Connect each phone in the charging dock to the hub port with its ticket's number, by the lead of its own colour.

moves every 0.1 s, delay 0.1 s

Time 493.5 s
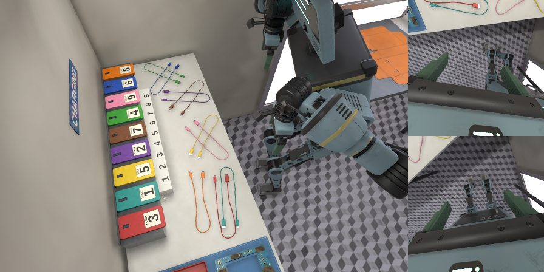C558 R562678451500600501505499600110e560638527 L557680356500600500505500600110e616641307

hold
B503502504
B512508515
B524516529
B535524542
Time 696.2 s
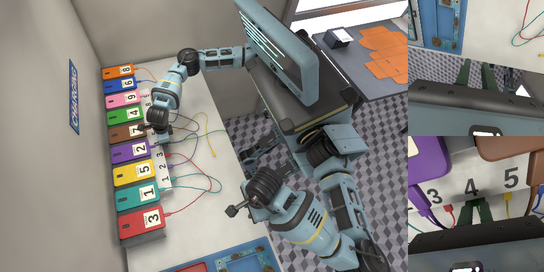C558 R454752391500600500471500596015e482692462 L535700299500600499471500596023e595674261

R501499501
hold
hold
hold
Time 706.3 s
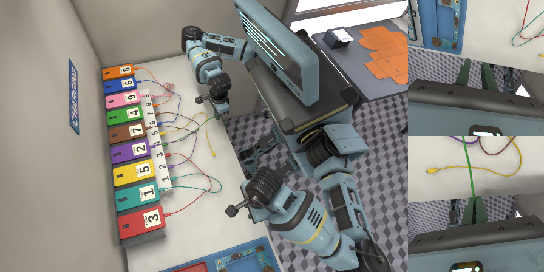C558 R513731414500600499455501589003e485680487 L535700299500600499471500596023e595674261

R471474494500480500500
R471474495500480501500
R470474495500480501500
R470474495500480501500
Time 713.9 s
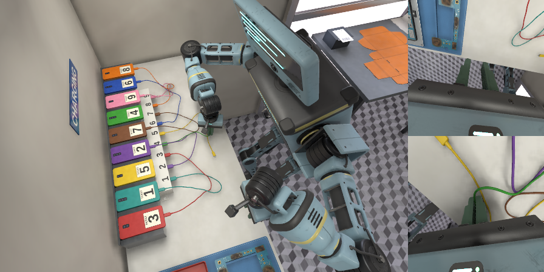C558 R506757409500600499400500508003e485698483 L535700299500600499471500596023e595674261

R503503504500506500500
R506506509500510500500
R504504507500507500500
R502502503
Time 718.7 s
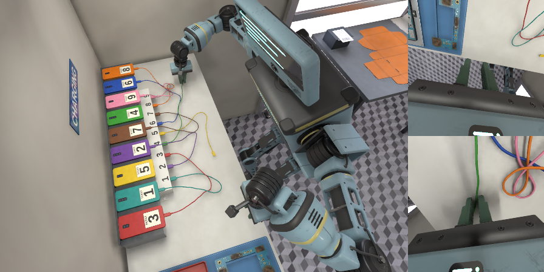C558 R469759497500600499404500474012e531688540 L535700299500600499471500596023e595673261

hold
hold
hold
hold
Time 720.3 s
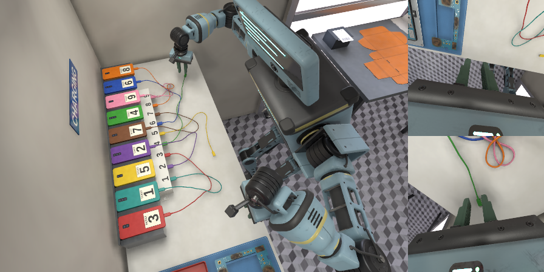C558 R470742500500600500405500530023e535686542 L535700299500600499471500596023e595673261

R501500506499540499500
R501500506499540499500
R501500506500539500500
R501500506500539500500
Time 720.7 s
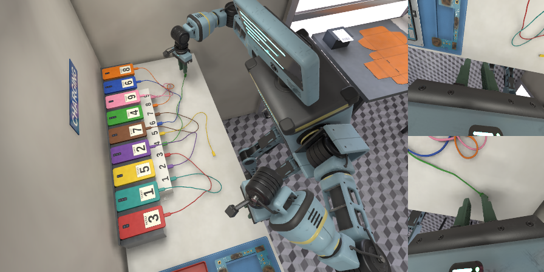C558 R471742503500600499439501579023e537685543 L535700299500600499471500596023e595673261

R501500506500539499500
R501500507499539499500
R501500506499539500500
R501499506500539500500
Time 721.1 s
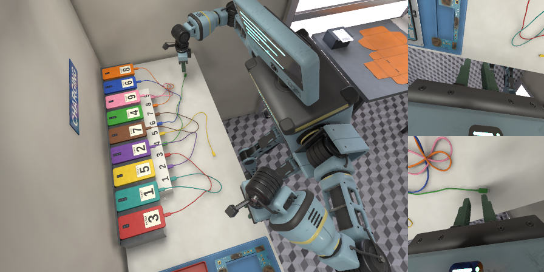C558 R471742506500600499494501600023e539684543 L535700299500600499471500596023e595673261

R501500506500539499500
R501500506500540499500
R501500506500540500500e504502501 Le500500499
R502500507500539500500e505502503
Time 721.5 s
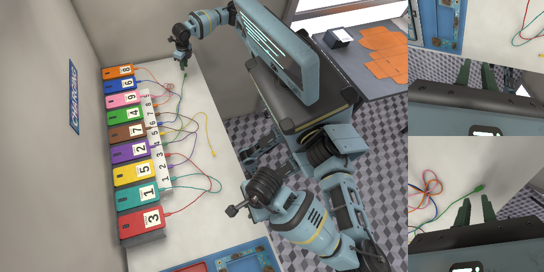C558 R472742508500600500552500586023e540684544 L535700299500600499471500596023e595673261

R502500506499539500500e504500501
R501500506499539499500e503499501
R501500506500539499500e503500501
R501500506500540500500
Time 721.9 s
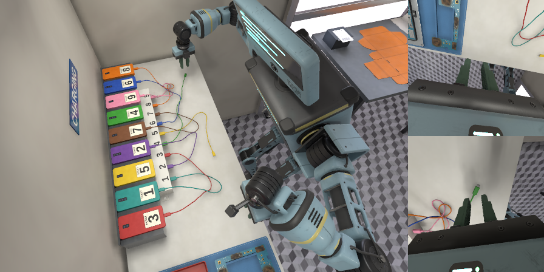C558 R472742511500600499591500541023e542684544 L535700299500600499471500596023e595673261

R501500506500538500500
R501504505499531500500
R501507503499523500500
R500505502500512499500
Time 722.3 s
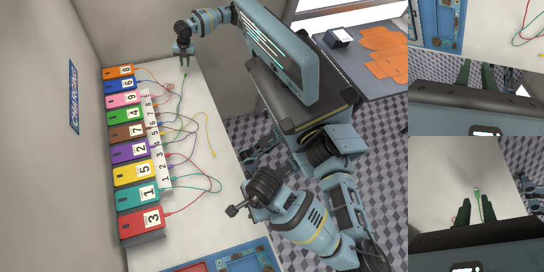C558 R473743513500600500599500487023e544683545 L535700299500600499471500596023e595673261

hold
R500500500500500500500
hold
R500502499
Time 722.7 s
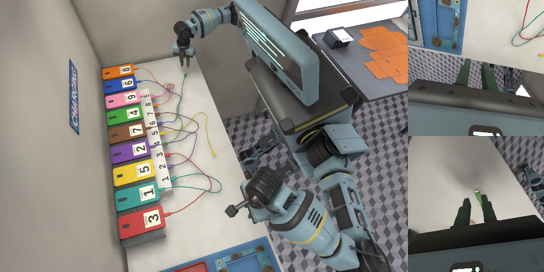C558 R473744514500600500597500476023e543683545 L535700299500600499471500596023e595673261

R499512493500497500500
R499522487500495500500
R499529488500495500500
R499530491500496500500
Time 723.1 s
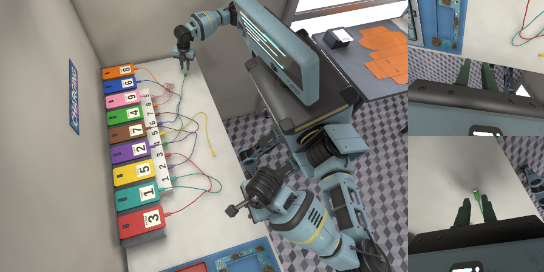C558 R473749511500600500598500480023e542684544 L535700299500600499471500596023e595673261

R499523495
R500513499
R500505500
hold
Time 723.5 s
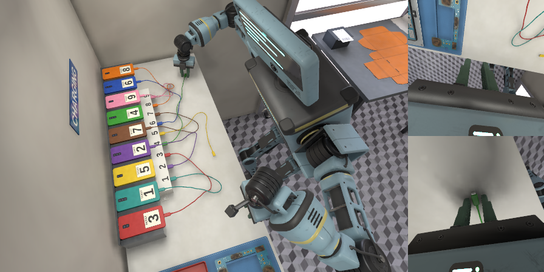C558 R472759509500600500599500484023e539686543 L535700299500600499471500596023e595673261

hold
R500504500500499500477
hold
hold
R499504501
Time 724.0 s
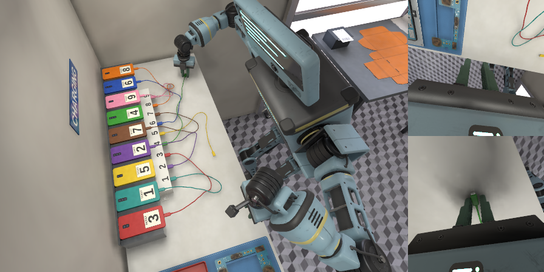C558 R473759509501600500599499485012e539686543 L535700299500600499471500596023e595673261

R499501501
R499490500
R500476497500499501500
R500463488500493501500
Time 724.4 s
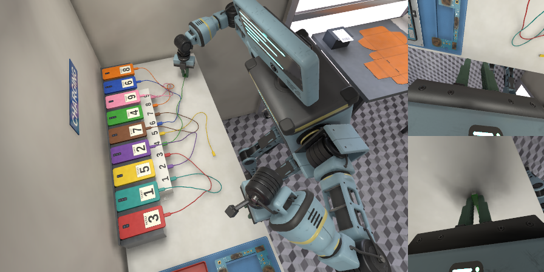C558 R472757509500600500599500485011e539685544 L535700299500600499471500596023e595673261

R500458478500484500500
R498462468500475499500
R496469461500468500500
R496474456500464500500
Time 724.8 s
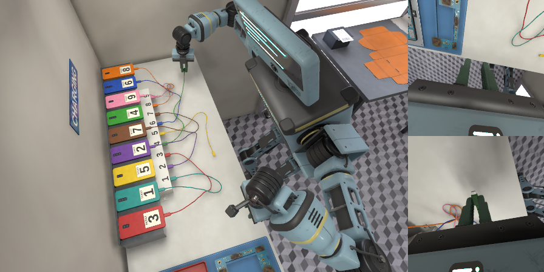C558 R472740500500600499600500507011e536685543 L535700299500600499471500596023e595673261

R496479453500463500500e465502484
R495485451500463500500e463501479
R493489450500464501500e463501477
R493493449500464500500e462502473
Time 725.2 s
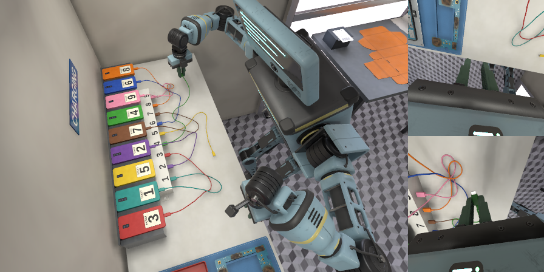C558 R470731479500600500580500560011e522686535 L535700299500600499471501596023e595673261

R493493449500463500500e463501470
R493492449500463501500
R491494450500465501500
R484496452500467500500
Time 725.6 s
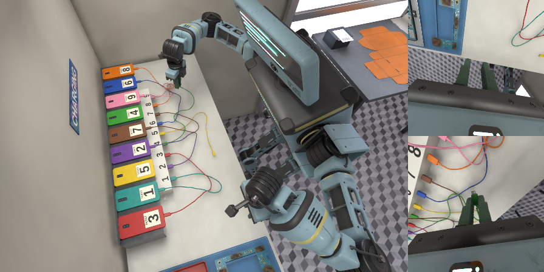C558 R466727456500600500536500593011e505687522 L535700299500600499471501596023e595673261

R475499455500470500500
R468502460500474501500
R463505466499478501500
R460511472499483501500e484500464
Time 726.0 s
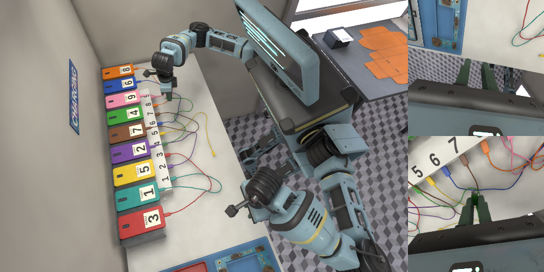C558 R456727436501600500490500600011e491688503 L535700299500600499471501596023e595673261

R459517477500488501500e486501464
R464516484e490503470
R471513491500499501500e494502478
R483506497e497501488
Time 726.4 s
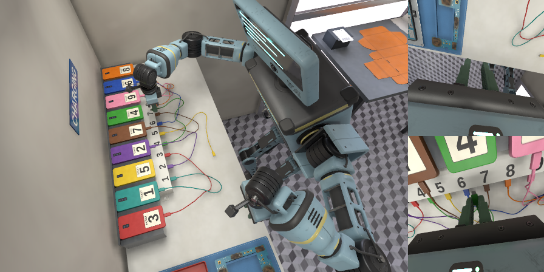C558 R440733426501600500471500596011e485688487 L535700299500600499471501596023e595673261

R494502500
hold
hold
hold
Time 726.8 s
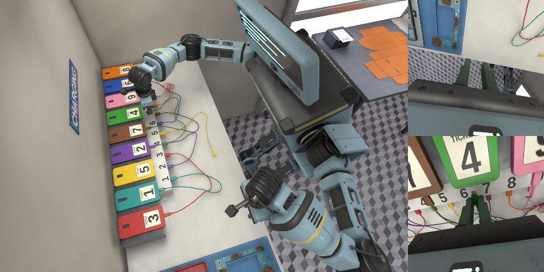C558 R435734425500600500471500596011e484689484 L535700299500600499471500596023e595673261

hold
R496500503
R493500505
R492500503
R492500499
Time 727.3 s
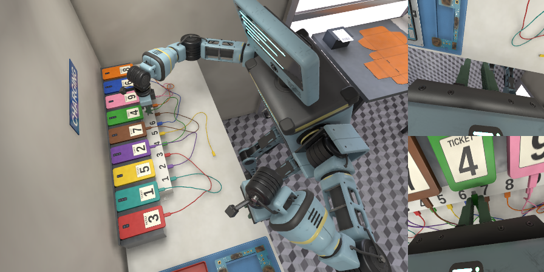C558 R434734426500600500472500596011e484689484 L535700299500600499471500596023e595673261

R491500497500500501500
R490501497499500502500
R490501497
R489501497499500503500
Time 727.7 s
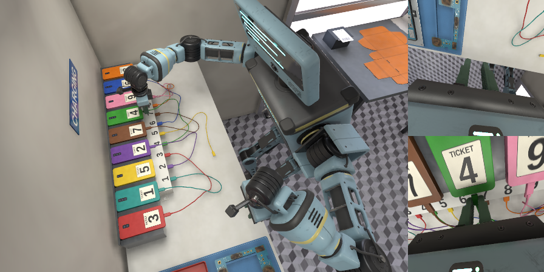C558 R431734425500600500471500596011e484689481 L535700299500600499471500596023e595673261

hold
hold
R496500499500501501500
R500500500500501500500
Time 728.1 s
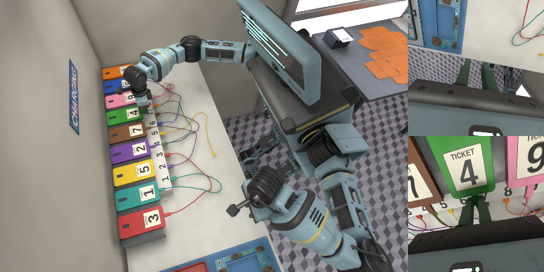C558 R430734425499600500471500596011e484689480 L536700299499600499472500596023e595673261

R501500500
hold
hold
hold
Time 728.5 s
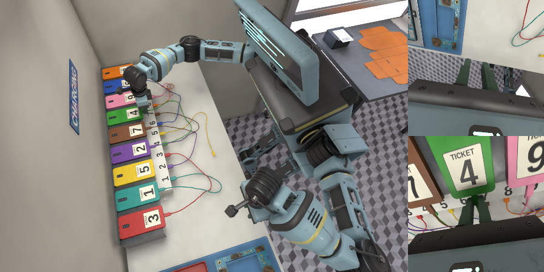C558 R430734425500600500471500596011e483689481 L535700299500600499471500596023e595673261

hold
hold
R501500501
R501500501500500499500
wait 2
